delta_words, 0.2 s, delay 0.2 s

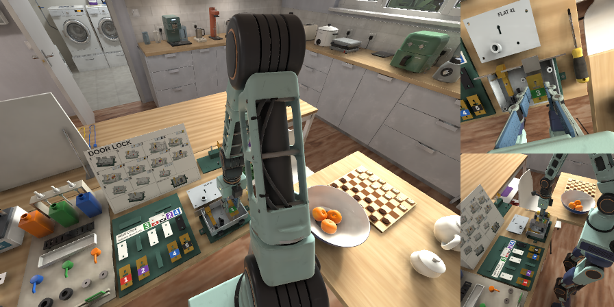R 4 684 407, -1 100 0, 88 1 48, 35. Base. Camera 771, 0 69 73, 100 0 0

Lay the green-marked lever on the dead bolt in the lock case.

R down 7 tipright 1 close 35
